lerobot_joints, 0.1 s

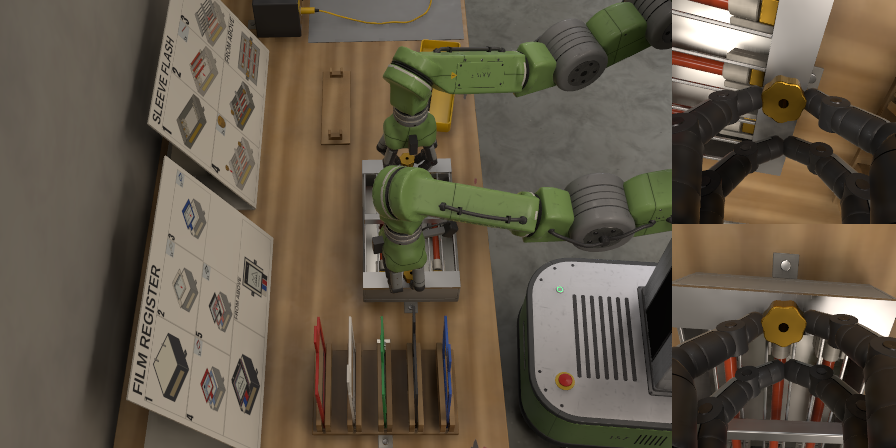R joints -24 17 45 48 125 141 -41, 551 12 77, 0 0 -100, -98 -18 0, 22, tips 18 -19 146, 18 19 147, -18 6 142, -18 -6 142. L joints 6 2 61 47 124 143 44, 551 247 76, -1 -1 -100, -28 96 0, 22, tips 18 18 146, 18 -20 147, -18 -6 142, -18 6 142. Torso joints 745. Base. Camera 540 963 1349, 9 -54 -84, -99 -9 -4
{"right_j1.pos": -24.0, "right_j2.pos": 16.7, "right_j3.pos": 44.8, "right_j4.pos": 48.3, "right_j5.pos": 125.1, "right_j6.pos": 141.5, "right_j7.pos": -41.2, "right_grip.pos": 17, "right_thumb_x.pos": 18.2, "right_thumb_y.pos": -18.7, "right_thumb_z.pos": 146.0, "right_index_x.pos": 18.4, "right_index_y.pos": 18.9, "right_index_z.pos": 146.6, "right_middle_x.pos": -18.4, "right_middle_y.pos": 5.7, "right_middle_z.pos": 142.1, "right_ring_x.pos": -18.4, "right_ring_y.pos": -6.2, "right_ring_z.pos": 142.1, "left_j1.pos": 6.1, "left_j2.pos": 2.3, "left_j3.pos": 60.7, "left_j4.pos": 47.1, "left_j5.pos": 124.4, "left_j6.pos": 142.7, "left_j7.pos": 44.5, "left_grip.pos": 17, "left_thumb_x.pos": 17.7, "left_thumb_y.pos": 18.4, "left_thumb_z.pos": 146.5, "left_index_x.pos": 18.4, "left_index_y.pos": -19.6, "left_index_z.pos": 146.7, "left_middle_x.pos": -18.4, "left_middle_y.pos": -6.0, "left_middle_z.pos": 141.7, "left_ring_x.pos": -18.4, "left_ring_y.pos": 6.0, "left_ring_z.pos": 141.7, "t1.pos": 745.2, "forward.pos": 0.0, "left.pos": 0.0, "turn_left.pos": 0.0}

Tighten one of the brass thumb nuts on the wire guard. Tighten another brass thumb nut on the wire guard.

{"right_j1.pos": -23.5, "right_j2.pos": 20.6, "right_j3.pos": 38.1, "right_j4.pos": 51.8, "right_j5.pos": 123.8, "right_j6.pos": 143.1, "right_j7.pos": -14.5, "right_grip.pos": 6, "right_thumb_x.pos": 18.3, "right_thumb_y.pos": -5.2, "right_thumb_z.pos": 141.0, "right_index_x.pos": 18.4, "right_index_y.pos": -3.2, "right_index_z.pos": 138.3, "right_middle_x.pos": -18.4, "right_middle_y.pos": -1.5, "right_middle_z.pos": 138.9, "right_ring_x.pos": -18.4, "right_ring_y.pos": 0.7, "right_ring_z.pos": 139.1, "left_j1.pos": 4.9, "left_j2.pos": 0.2, "left_j3.pos": 65.2, "left_j4.pos": 43.4, "left_j5.pos": 126.5, "left_j6.pos": 139.5, "left_j7.pos": 19.5, "left_grip.pos": 6, "left_thumb_x.pos": 17.9, "left_thumb_y.pos": 3.3, "left_thumb_z.pos": 140.7, "left_index_x.pos": 18.4, "left_index_y.pos": 2.6, "left_index_z.pos": 137.7, "left_middle_x.pos": -18.4, "left_middle_y.pos": 0.4, "left_middle_z.pos": 138.2, "left_ring_x.pos": -18.4, "left_ring_y.pos": -0.5, "left_ring_z.pos": 138.3, "t1.pos": 745.2, "forward.pos": 0.0, "left.pos": 0.0, "turn_left.pos": 0.0}
